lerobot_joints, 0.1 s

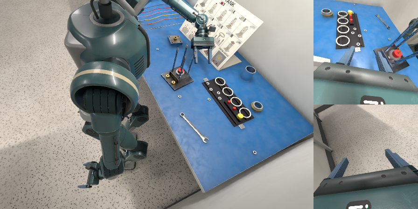R joints 1 24 -114 35 -79 43 -166, -183 -311 478, -82 -1 -57, -1 100 0, 110. L joints 81 69 -95 105 -38 47 -78, 444 179 983, 10 -85 -52, -99 -11 -1, 64. Torso joints 407. Base. Camera 165 -491 1568, 6 55 -84, 100 2 9
{"right_j1.pos": 0.9, "right_j2.pos": 23.8, "right_j3.pos": -113.9, "right_j4.pos": 35.5, "right_j5.pos": -78.7, "right_j6.pos": 43.0, "right_j7.pos": -166.4, "right_grip.pos": 100, "left_j1.pos": 80.9, "left_j2.pos": 69.3, "left_j3.pos": -95.4, "left_j4.pos": 104.6, "left_j5.pos": -38.4, "left_j6.pos": 47.3, "left_j7.pos": -77.9, "left_grip.pos": 58, "t1.pos": 406.7, "forward.pos": 0.0, "left.pos": 0.0, "turn_left.pos": 0.0}

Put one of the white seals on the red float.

{"right_j1.pos": 1.1, "right_j2.pos": 24.1, "right_j3.pos": -114.1, "right_j4.pos": 36.2, "right_j5.pos": -78.9, "right_j6.pos": 42.9, "right_j7.pos": -165.9, "right_grip.pos": 100, "left_j1.pos": 79.5, "left_j2.pos": 62.3, "left_j3.pos": -96.7, "left_j4.pos": 100.2, "left_j5.pos": -39.3, "left_j6.pos": 35.3, "left_j7.pos": -73.1, "left_grip.pos": 58, "t1.pos": 405.8, "forward.pos": 0.0, "left.pos": 0.0, "turn_left.pos": 0.0}
